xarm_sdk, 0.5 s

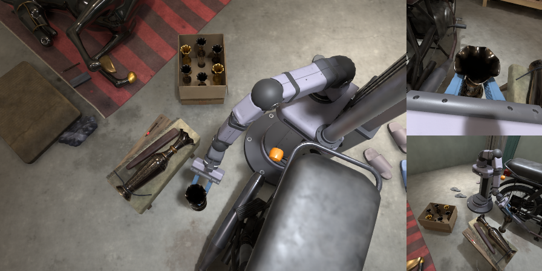R 164 605 435, -21 79 -58, 97 24 -2, 42. Camera 73 650 1517, 22 -24 -95, -74 -67 0
arm.set_servo_cartesian([164.1, 605.3, 434.6, -178.3, -54.6, 102.7])
arm.set_gripper_position(277)

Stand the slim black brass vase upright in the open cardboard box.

arm.set_servo_cartesian([182.6, 543.8, 523.6, -179.0, -54.7, 100.5])
arm.set_gripper_position(210)
